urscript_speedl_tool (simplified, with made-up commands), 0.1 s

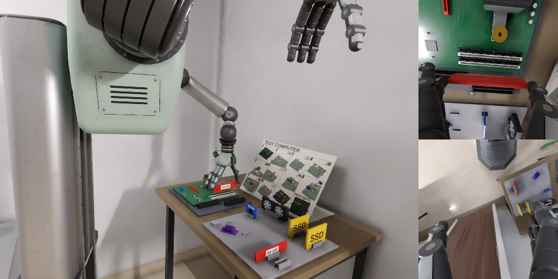R 203 -91 470, 0 100 0, -20 0 98, 126, tips 0 -75 145, 23 74 147, 0 74 147, -23 74 147. L 93 394 1096, 0 100 0, 85 0 53, 126, tips 0 73 145, 23 -87 141, 0 -71 147, -23 -86 142. Base. Camera 482, 1 18 98, 100 -5 0

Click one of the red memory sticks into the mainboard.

right: speedl(in_tool([0.000, 0.000, 0.000, 0.00, 0.00, 0.00]), a=5)
right: rq_move(0)
right: set_thumb([0.000, 0.000, 0.000])
right: set_index([0.000, 0.000, 0.000])
right: set_middle([0.000, 0.000, 0.000])
right: set_ring([0.000, 0.000, 0.000])
left: speedl(in_tool([0.020, 0.009, 0.072, 0.00, 0.00, 0.00]), a=5)
left: rq_move(28)
left: set_thumb([0.000, 0.000, 0.000])
left: set_index([0.000, 0.000, 0.000])
left: set_middle([0.000, 0.000, 0.000])
left: set_ring([0.000, 0.000, 0.000])
set_base([0.000, 0.000, 0.00])
